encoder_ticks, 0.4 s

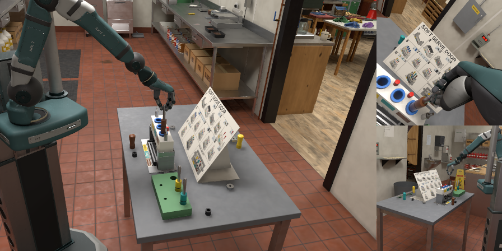R joints -57 13 122 5 -1, 327 437 1127, 3 3 -100, 53 84 5, 3, tips 15 37 124, 21 55 125, 4 54 125. Torso joints 748. Base. Camera 1157 -431 1714, -55 68 -49, 75 65 7
1400,2194,3439,2107,2037,3,15,37,124,21,55,125,4,54,125,748,0,0,2048

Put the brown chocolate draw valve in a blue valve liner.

1400,2207,3447,2086,2037,0,16,46,121,21,48,122,4,50,123,748,0,0,2048
